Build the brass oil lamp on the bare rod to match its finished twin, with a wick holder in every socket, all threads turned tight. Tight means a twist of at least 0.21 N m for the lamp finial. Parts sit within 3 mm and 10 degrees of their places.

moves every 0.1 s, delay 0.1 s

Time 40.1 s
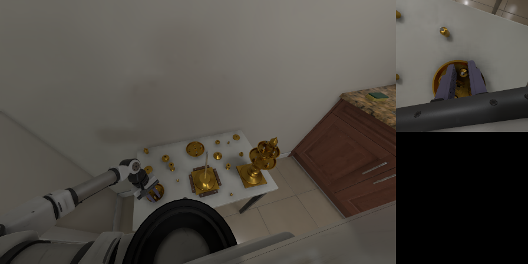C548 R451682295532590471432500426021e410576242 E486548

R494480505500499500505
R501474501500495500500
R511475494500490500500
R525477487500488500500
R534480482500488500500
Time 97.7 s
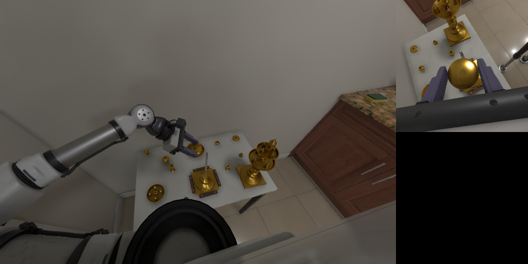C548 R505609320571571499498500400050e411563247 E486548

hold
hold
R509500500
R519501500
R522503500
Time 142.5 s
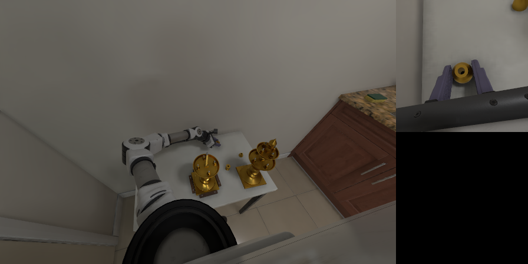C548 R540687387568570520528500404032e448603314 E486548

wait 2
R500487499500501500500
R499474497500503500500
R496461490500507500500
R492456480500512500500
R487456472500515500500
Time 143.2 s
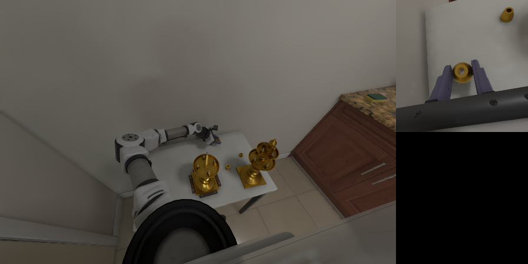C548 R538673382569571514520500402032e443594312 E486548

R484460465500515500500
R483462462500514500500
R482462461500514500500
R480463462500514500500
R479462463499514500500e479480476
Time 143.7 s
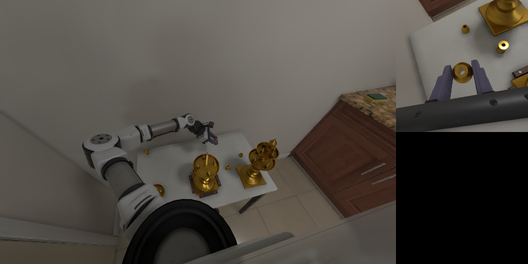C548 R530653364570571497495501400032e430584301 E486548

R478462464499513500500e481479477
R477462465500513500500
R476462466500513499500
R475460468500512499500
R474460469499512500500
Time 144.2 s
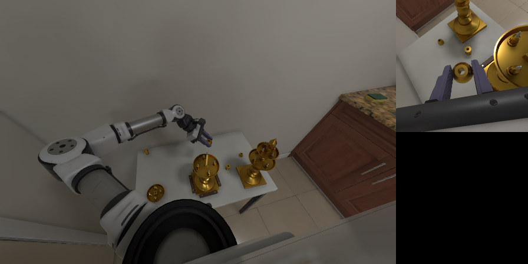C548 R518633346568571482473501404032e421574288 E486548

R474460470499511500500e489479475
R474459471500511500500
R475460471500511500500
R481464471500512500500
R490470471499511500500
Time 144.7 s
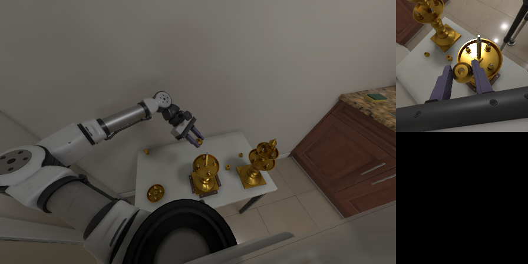C548 R505614331563571469455500411032e416565275 E486548

R502482477499508500500
R511493485
R510499493500502499500
hold
hold
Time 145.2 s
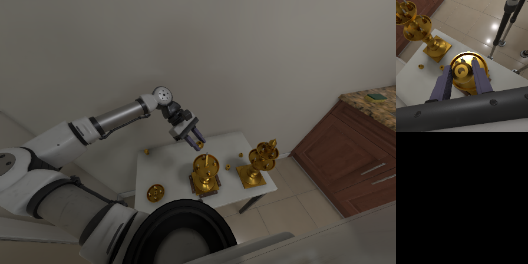C548 R508609324561571464448500414032e416564274 E486548

hold
R510501494e501496501
R519503488e502495503
R520505488
R514507492
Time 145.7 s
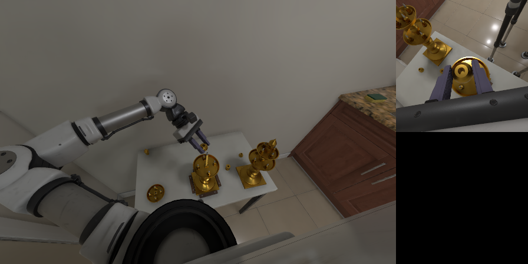C548 R514610320561571464448500414032e417563275 E486548

R507508496
R502509498
R500512500
R500517500
R500523500
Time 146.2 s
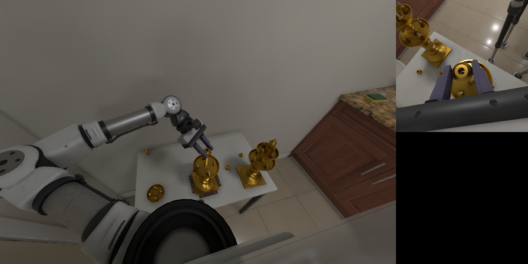C548 R515617319561571464448500414032e417566276 E486548

R500530500
R500540501e500516505
R500545501e500518505
R500537500
R500523500
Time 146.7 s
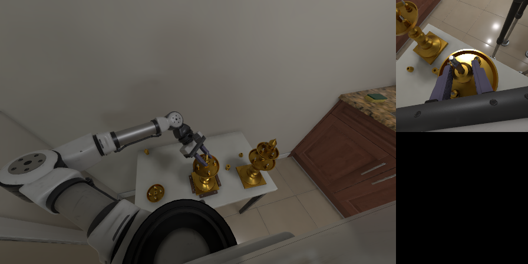C548 R516636319561570463448500414032e417574278 E486548

R500511500
R500505500500500500510
R500502500
hold
hold
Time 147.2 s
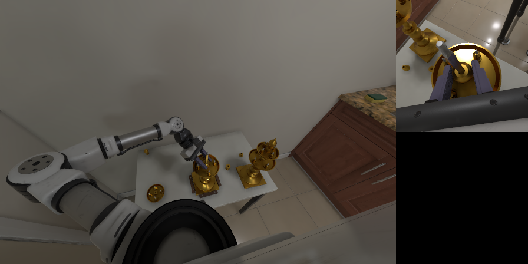C548 R516638319561570463448500414042e417576279 E486548

hold
hold
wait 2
R492490505500501501500
R485480512500503501497
R487472524501508502500
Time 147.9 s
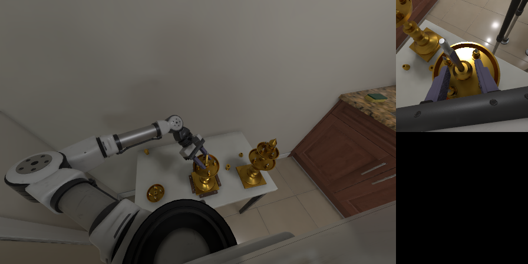C548 R512634322560571463447500415042e417574279 E486548

R496470533502514503500
R512475538503519503500
R527485536503520503500e540491560
R539503525503520503500e544495557
R544519513504519503500e544505550
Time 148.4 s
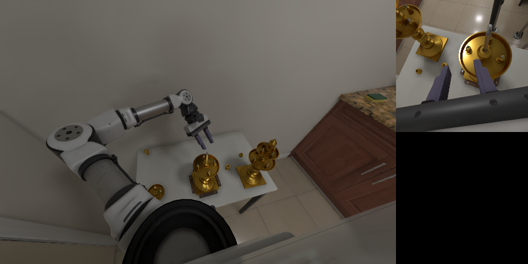C548 R520626338542576450424500435039e432569303 E486548

R543533502504517503500e541514541
R539541498504514502500e537517533
R533547497503512501500
R529549499503510501500
R527552500503509501500
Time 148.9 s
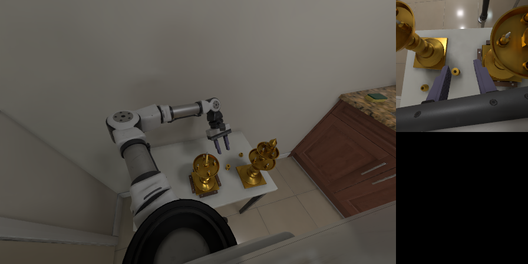C548 R539646338526579445410500457039e451579320 E486548

R525552501503509501500
R520550502502509501500
R516546502502508501500
R510537501502505500500
R504527500
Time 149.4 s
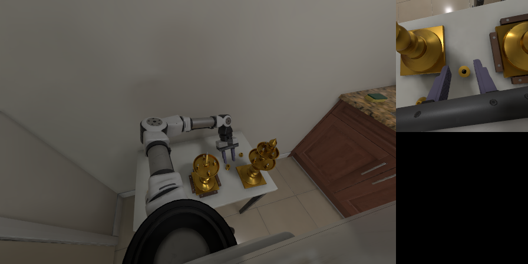C548 R549672339517582445404500471039e466592327 E486548

R500514500501501500500
hold
hold
hold
R500500500
R500501500
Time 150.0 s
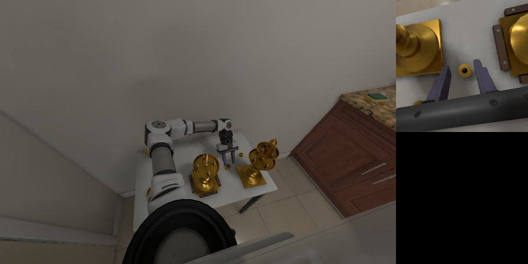C548 R549674339516582445404500472039e467594327 E486548

R501507498
R501513497
R500517496
R500518497
R500514498
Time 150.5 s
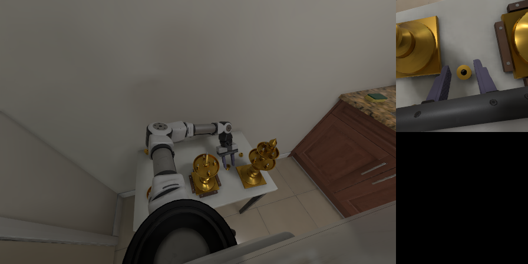C548 R549680338516582445404500472039e468597327 E486548

R500508500
R500504500
hold
hold
R500500500500500500474
hold
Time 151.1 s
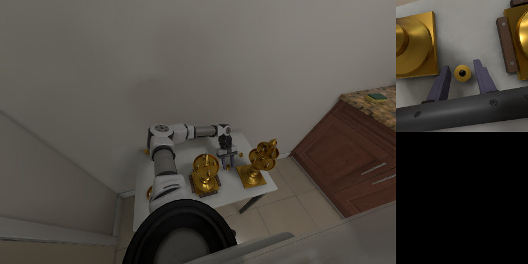C548 R549683338516582445404500472039e468599326 E486548

hold
hold
hold
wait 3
R500486500e497488501
R498471500
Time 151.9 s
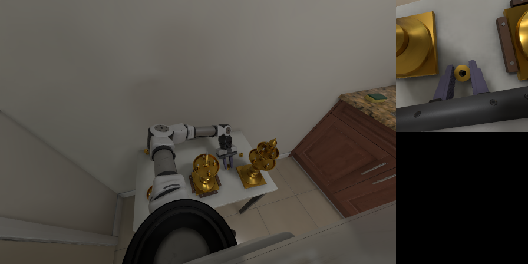C548 R549682337516582445404500472025e468597327 E486548

R494456501
R489448501
R484444502500501500500
R480445502
R478446500499501500500
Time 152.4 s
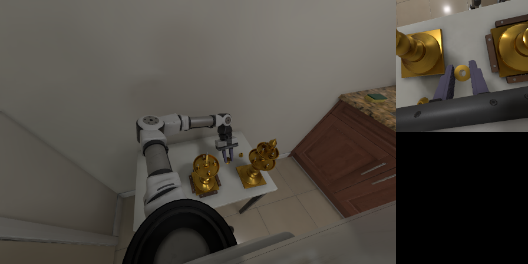C548 R544658338516582446404500472025e459583325 E486548

R476447499499501500500e480468489
R473449496
R470451494499501500500
R467453491499502500500
R465454490
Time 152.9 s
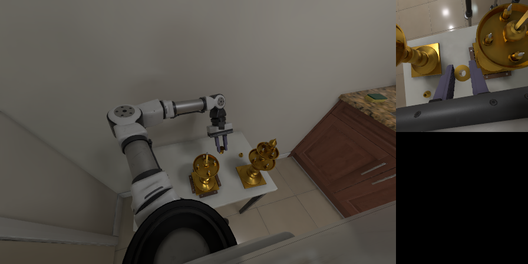C548 R530632336516582445404500473025e446568316 E486548

R465454491e476473475
R466454492500501500500e480474476
R471458489e483475476
R477464485499501500500e485481478
R489479481499501501500
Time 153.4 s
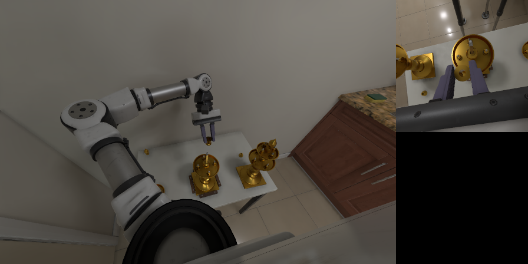C548 R514609331515582445403501475025e436555303 E486548

R499493480
R502500486
hold
hold
hold
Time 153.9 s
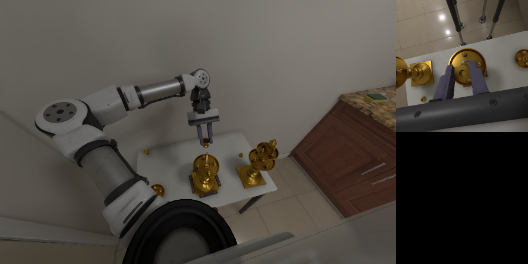C548 R512605325514582444403500476025e434554300 E486548

R502502492
R504504485
R504505484
R503506488
R502508494
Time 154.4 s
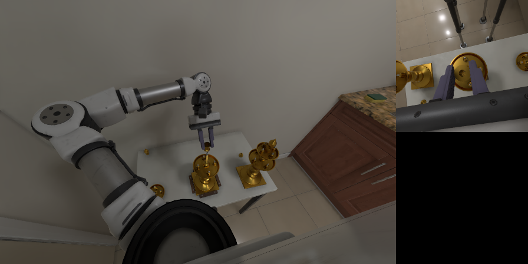C548 R514607319514582444403500476025e432555299 E486548

R500510498
R500513500e499505501
R500518500e500506502
R501533500e499514504
R500545500e499521506
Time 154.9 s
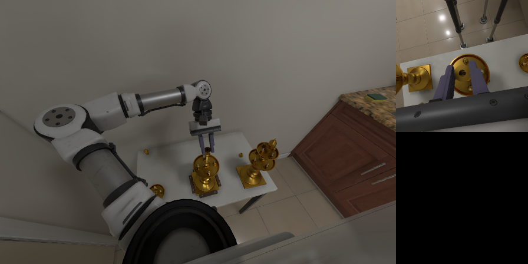C548 R514615318514582444403500476025e432559300 E486548

R500539501
R500523501
R500511500
R500506500501500500510
R500502500500500500509
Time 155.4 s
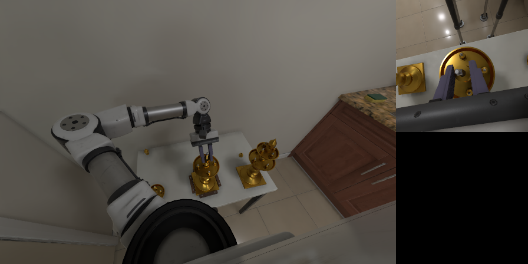C548 R514629318514582444403500476025e432565302 E486548

hold
hold
R500500500
hold
hold
hold
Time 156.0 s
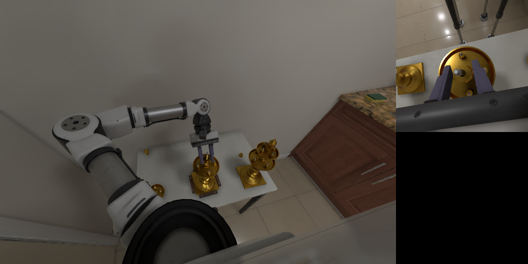C548 R514629318514582444403500476034e432565302 E486548

hold
R498489508
R493480515500499499540
R479484520498496499540
R465496520497494499540
R455510515496494499540e484505480
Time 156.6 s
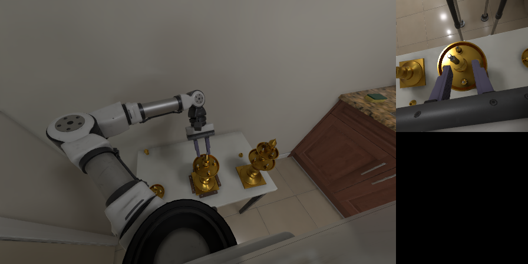C548 R506624326518580443404500471041e429565299 E486548

R452521508497494499540
R452527502497495499540
R453528499497495499540
R453528496497495500500
R453529492497495500500
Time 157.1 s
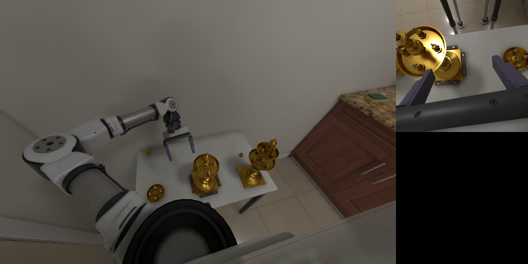C548 R481636327525576440408500461109e420572286 E486548

R454529487498495499500e486510472
R456530484498495499500
R458531481498495500500
R461533480498496500500
R463535478498496499500
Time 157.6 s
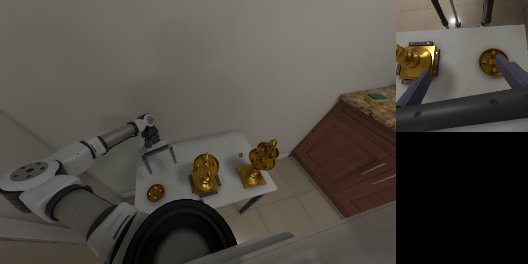C548 R457654317532573440412500453109e414579272 E486548

R465536478498496499500
R470537480498496499500
R476536483498497500500
R486531490499498500500
R494524496
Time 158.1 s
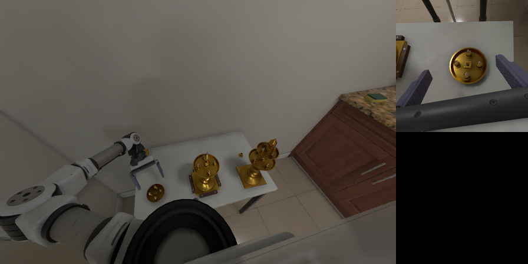C548 R445670309537570439415500448109e412588264 E486548

R499514499
hold
hold
hold
R505509492
R509518484
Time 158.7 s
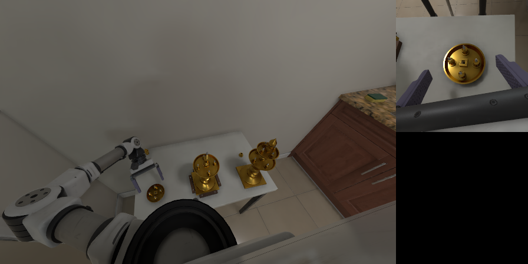C548 R445674308537571440415500448109e413591264 E486548

R511524482
R509523487
R505518492
R502511496
R500506499
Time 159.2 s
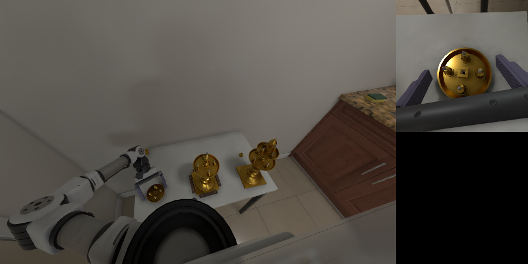C548 R449684301537571440415500448109e413596261 E486548

R500502500
hold
R500499500500499500471
hold
R500500500500500500500
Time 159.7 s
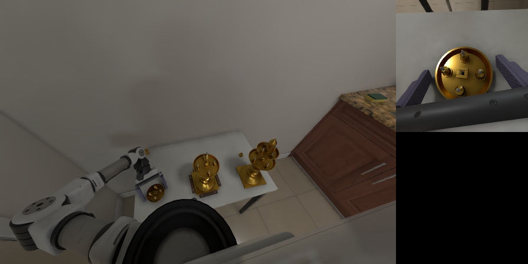C548 R449685301537571440415500447101e413596261 E486548

hold
hold
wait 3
R500487500
R502472500
R507456501
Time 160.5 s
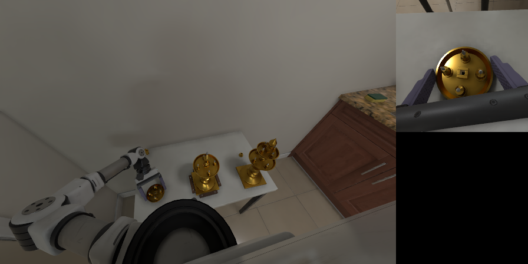C548 R449682301537571440415500448093e412593259 E486548

R513448501
R518445501
R521446502e498469498
R523447502
R525447503
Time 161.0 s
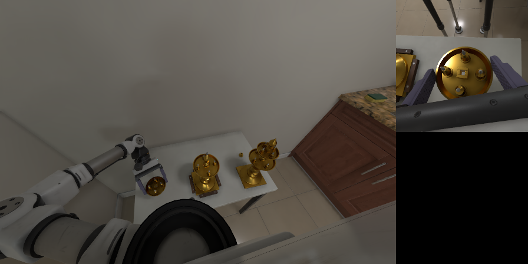C548 R459654302537571440415500448093e411578257 E486548

R526448504
R527449505
R528450506e505474511
R530451507499501499500e506473514
R532453510e508475519
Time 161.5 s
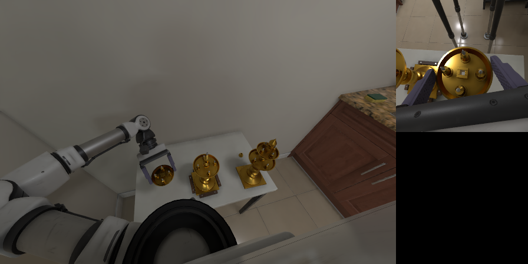C548 R471630305537571440415500448093e412565261 E486548

R535456512
R539460514
R542465516500500500500
R546472518e517484536
R549480518e519489539
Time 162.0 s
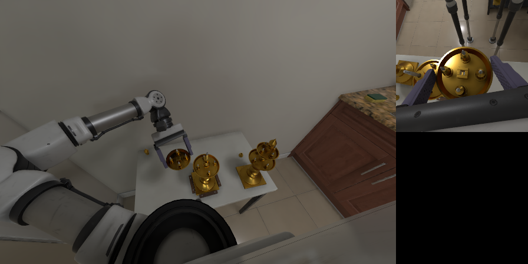C548 R491609312536571439414500449093e419555276 E486548

R549489517e521494540
R545497515500500499500e520499537
R532506511e515503527
R518512506
R507510503
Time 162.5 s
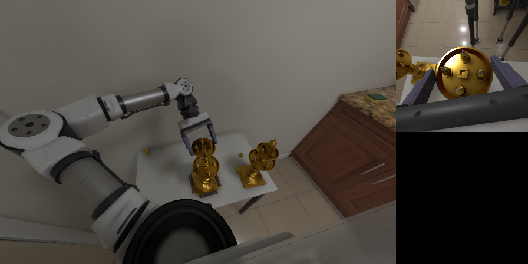C548 R512607319536571439414500449093e427555292 E486548

hold
hold
hold
R502501498
R504503497
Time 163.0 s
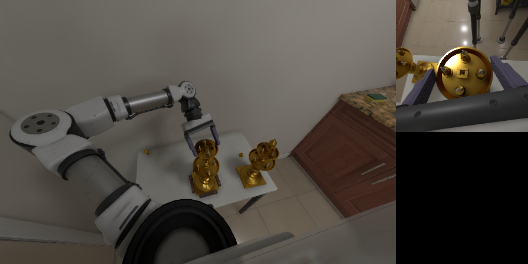C548 R514609319536571440414500449093e427556293 E486548

R503504497
R501505499
R500506500
R500507500
R500511500
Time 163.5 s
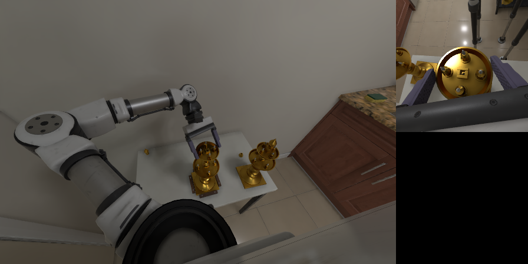C548 R515613318536571439414500449093e427557293 E486548

R500516500
R500522500e500510504
R500525500e501510505
R500519500
R500510500500500500510
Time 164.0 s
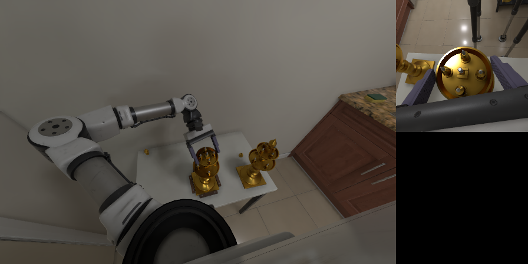C548 R515624318536571439414500449093e427563295 E486548

R500502500500500500509
hold
hold
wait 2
R500500500
hold
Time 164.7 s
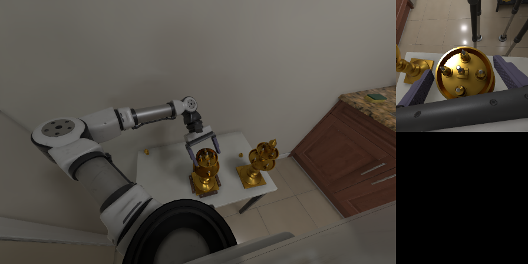C548 R515624318536571439414500449102e427563295 E486548

hold
R495491509501498500500
R491481520502496501460
R493478535504490504460
R500482548507484506460e510478505
R509488556508481507500e516478512
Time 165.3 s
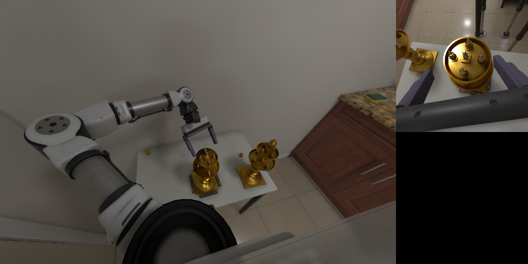C548 R513617332540576449422499438102e429557296 E486548

R517495557508480507500
R525500556508480508460
R530503552508480509469
R538507544507480510500e529493526
R544512536507479510500e532494526
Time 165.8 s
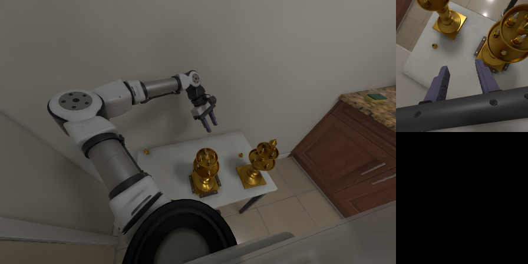C548 R525616359541587474448499414042e442550307 E486548

R548521524506480510500e532500526
R547529515504482509500e532504525
R544538506503485508500e533506524
R541543502503488507500e535504522
R537546498502490506500e536506521
